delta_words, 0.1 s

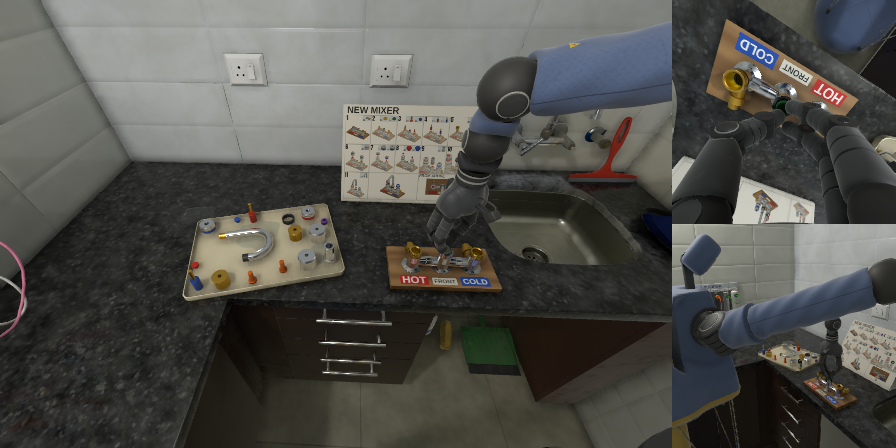R 265 515 470, 0 100 0, -92 0 -38, 0, tips 0 -10 177, 15 11 179, -15 8 177. Base. Head -6 44. Camera 619, 0 70 72, 100 0 0

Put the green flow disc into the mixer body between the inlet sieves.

R down 2 tipaway 0t500503499i500495498m500500500 B500500500 E501500
